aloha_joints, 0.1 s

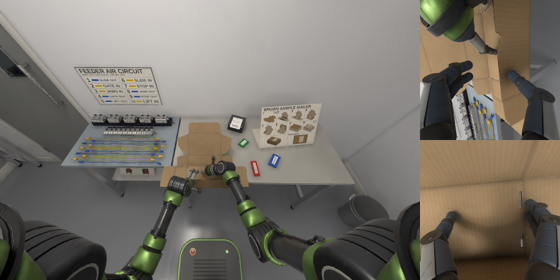R joints -20 6 76 36 -56 88, 551 -17 820, 36 -3 -93, 0 -100 3, 121, tips 0 -69 146, 12 68 146, -12 69 146. L joints -17 -14 108 1 -82 -2, 478 92 894, 74 -26 -62, -59 21 -78, 61, tips 0 41 146, 12 -38 146, -12 -38 147. Torso joints 735. Base. Head 0 52. Camera 104 1 1734, 62 0 -79, 0 -100 0
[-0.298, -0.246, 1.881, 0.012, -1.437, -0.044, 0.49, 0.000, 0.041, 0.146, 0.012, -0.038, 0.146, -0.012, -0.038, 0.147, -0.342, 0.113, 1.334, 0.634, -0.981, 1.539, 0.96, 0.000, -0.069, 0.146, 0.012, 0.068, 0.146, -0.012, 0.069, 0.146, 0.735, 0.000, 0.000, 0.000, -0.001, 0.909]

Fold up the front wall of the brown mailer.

[-0.277, -0.091, 1.740, 0.006, -1.572, -0.064, 0.43, 0.000, 0.034, 0.145, 0.012, -0.038, 0.146, -0.012, -0.037, 0.147, -0.343, 0.117, 1.308, 0.635, -0.974, 1.525, 0.94, 0.000, -0.069, 0.146, 0.012, 0.068, 0.147, -0.012, 0.065, 0.148, 0.734, 0.000, 0.000, 0.000, -0.003, 0.910]
